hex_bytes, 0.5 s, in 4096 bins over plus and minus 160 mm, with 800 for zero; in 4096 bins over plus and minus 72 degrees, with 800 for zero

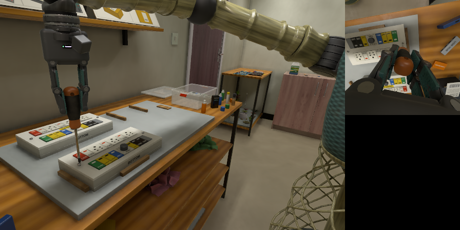R -216 138 439, 0 100 0, -85 0 -53, 28. Base. Camera 1138, 2 34 94, 100 -5 0

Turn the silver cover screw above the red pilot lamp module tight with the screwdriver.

8037FC7FA7FF7FC325D2F800800800
